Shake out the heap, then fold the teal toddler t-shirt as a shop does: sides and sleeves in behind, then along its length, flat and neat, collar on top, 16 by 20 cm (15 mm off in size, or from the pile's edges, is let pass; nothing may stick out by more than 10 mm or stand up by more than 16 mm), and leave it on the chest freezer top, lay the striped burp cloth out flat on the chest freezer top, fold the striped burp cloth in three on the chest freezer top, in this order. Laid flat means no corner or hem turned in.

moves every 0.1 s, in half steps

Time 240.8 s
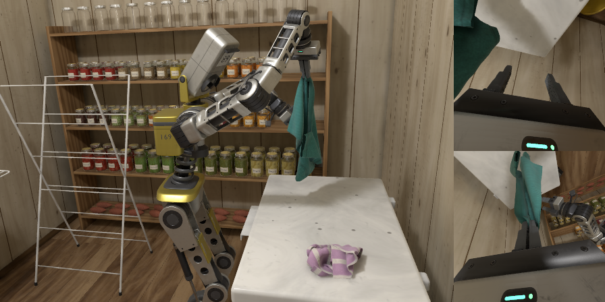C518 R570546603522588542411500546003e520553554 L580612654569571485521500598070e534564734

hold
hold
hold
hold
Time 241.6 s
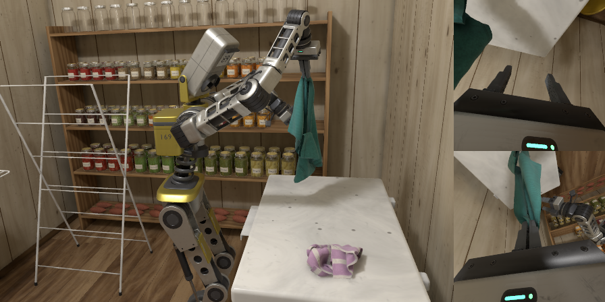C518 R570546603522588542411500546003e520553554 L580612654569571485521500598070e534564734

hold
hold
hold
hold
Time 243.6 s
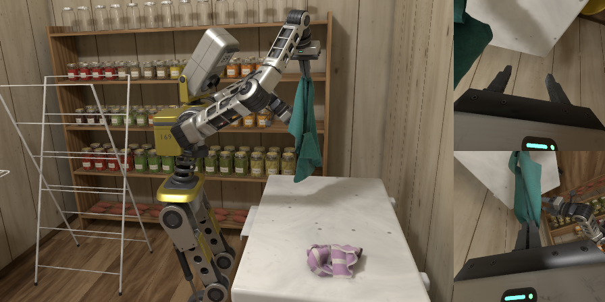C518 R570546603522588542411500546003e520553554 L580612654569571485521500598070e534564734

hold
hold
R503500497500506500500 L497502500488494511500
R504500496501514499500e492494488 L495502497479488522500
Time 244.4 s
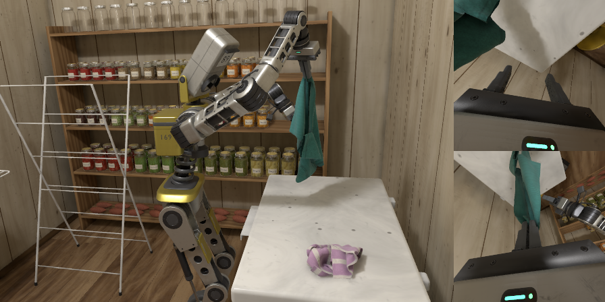C518 R571546602528588538419500559003e518551552 L578613654553581475504526596070e532566737

R504498496501518499500 L493500495475484526500
R503500495501518499500e486492488 L493502495476484527500
R503502495501516499500 L492500494476486527500
R504500496500516497500 L492498497475486526500
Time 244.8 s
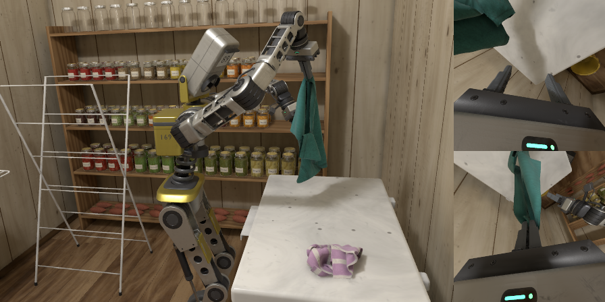C518 R572546601534587535427500569003e515550549 L577613653539585466487542590070e532569739

R503498495499518499500 L492498497476484524500
R502498496500518500500 L493500495477484526500
R503500495501518499500 L493500495476486527500e494510511
R506502495501518499500 L493498495475486526500
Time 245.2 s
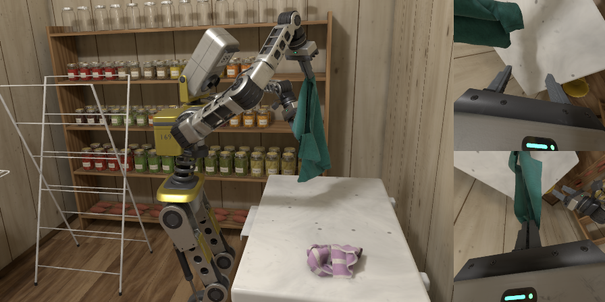C518 R573546600539587531437501578003e514549549 L575613652527585454468553579070e530572742

R504500496500516500500 L493498495475484526500
R502500496500516500500 L493498495475484526500
R503500495501518499500 L493496495476486527500
R503500495501518499500 L495496494476486527500
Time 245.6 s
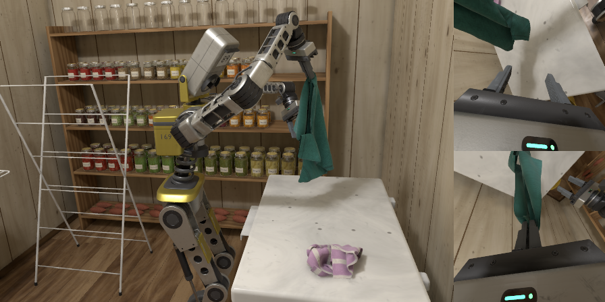C518 R574546599543587526447500585003e514549548 L574612651517580442449557564070e529575745

R503498495500518500500 L495496494475484526500
R503498495499518499500 L495496494476484524500
R502500496500516497500 L493496495476486524500
R502500496501516499500 L493496495476486527500
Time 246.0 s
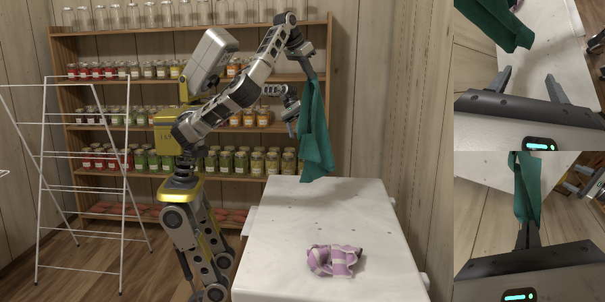C518 R574546598546586521457501590003e513548548 L573611650511572431434557549070e527579747

R503500495501518499500 L495494494476484527500
R504500496500518500500 L496494496475484526500
R503500495500518500500 L496496496475486526500
R502500496501516499500 L496494496475486526500
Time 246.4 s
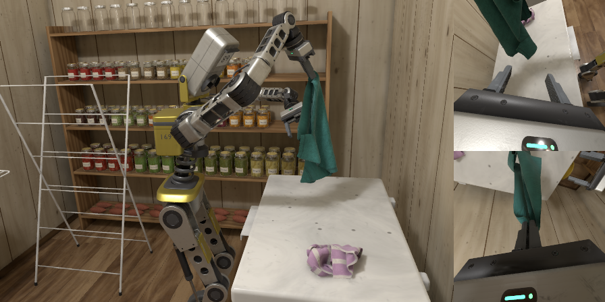C518 R575546597548586515469500595003e512547548 L572610649506560420418549531070e525584750

R503500495500516497500 L496494496475486526500
R502500493500518500500 L496494496477484526500
R502500496500518500500 L497494497477484526500
R502500496501518499500 L497494497475486526500
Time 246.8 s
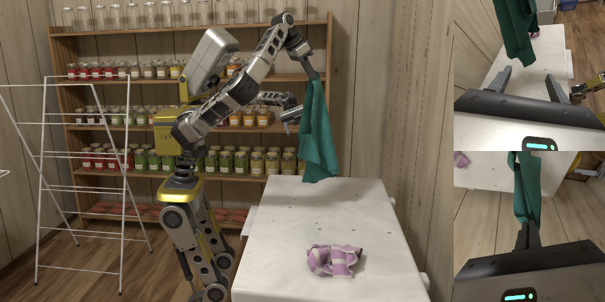C518 R575546596551586509483500598003e512546549 L571609648505544410407534511070e522588752

R503500495501518499500 L497494497475486526500e487510512
R503498495500516500500 L497492497475484526500
R503498495500516500500 L497492497475484526500
R502500496500518497500e490486501 L497494497476486527500
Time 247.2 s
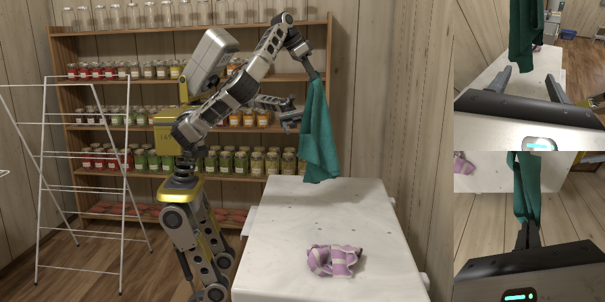C518 R576546595552585503495500600003e512545550 L570607647509528404401515496070e519591754

R502500496500518497500 L499494499476486527500
R500500494500516500500e489484502 L499494499478486523500
R500500497500510500500 L500496500485490513500
hold
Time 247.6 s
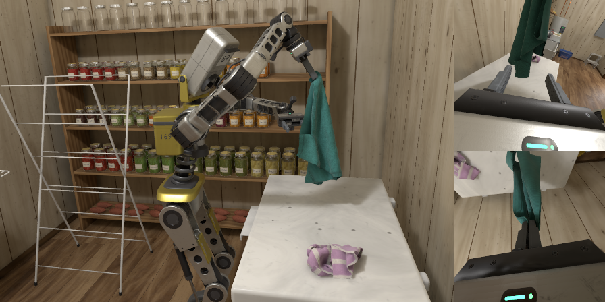C518 R576546594553585498504500600003e509542550 L570606647514517402401500486070e517594756

hold
hold
hold
hold
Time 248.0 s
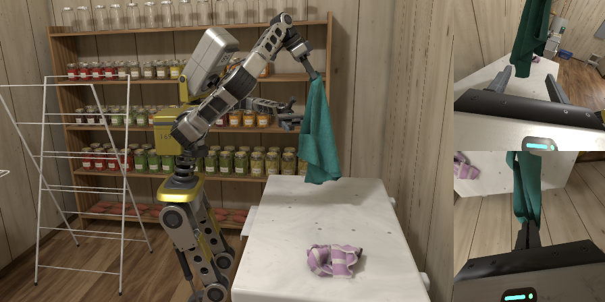C518 R576546594553585498504500600003e509542550 L570606647514517402401500486070e516594756

hold
hold
hold
hold
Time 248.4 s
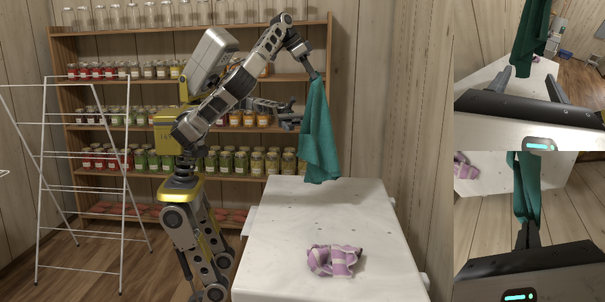C518 R576546594553585498504500600003e509542550 L570606647514517402401501486070e516594756

hold
hold
hold
hold
hold
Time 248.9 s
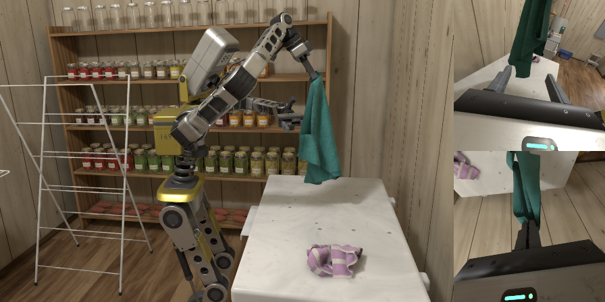C518 R576546594553585498504500600003e509542550 L570606647514517402401501486070e516594756

hold
hold
L503486468504512502495
L508470434508524500489
L510464418510530499500
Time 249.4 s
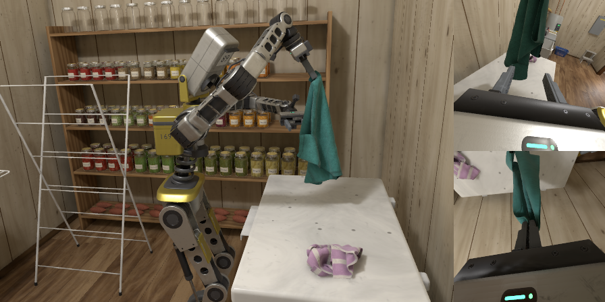C518 R576546594553585498504500600003e509542550 L571603640505520402400500495059e524592751

L509466420510530499495
L507464424510530499500
L508462423510530499494
L510464424510528499500
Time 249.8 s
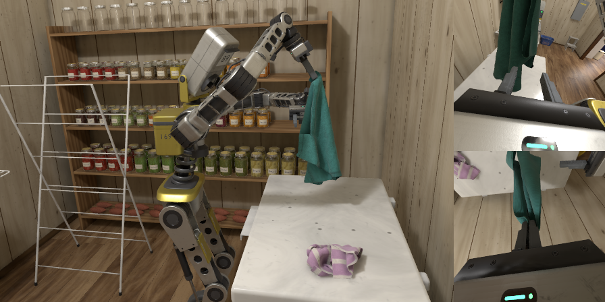C518 R576546594553585498504500600003e509542550 L573595624483527405402501518048e539587733

L508466428508526500500
L504478456504516499500
R500500500 L502492485501506499500
L501500501
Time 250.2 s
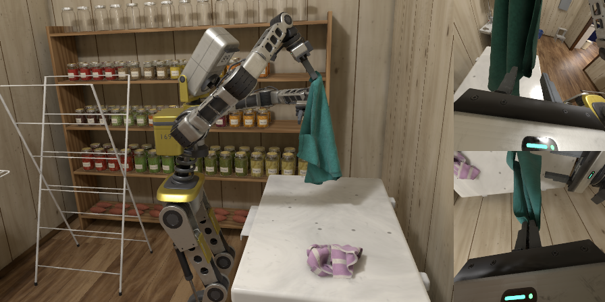C518 R576546594553585498504500600003e509542550 L573591613471531410405500530048e545584720

hold
hold
L500500500
hold
